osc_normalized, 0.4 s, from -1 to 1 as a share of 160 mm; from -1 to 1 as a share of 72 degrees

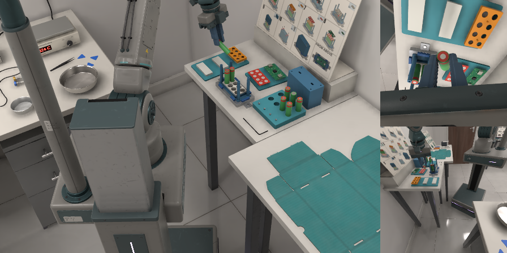R 586 -243 927, -16 -19 -97, 76 -64 0, 17. Base. Camera -835 -232 1899, 71 6 -70, 2 -100 -6

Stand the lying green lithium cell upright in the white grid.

[-0.223, -0.097, 0.206, 0.162, -0.148, -0.068, 1.00, 0.000, 0.000, 0.000]
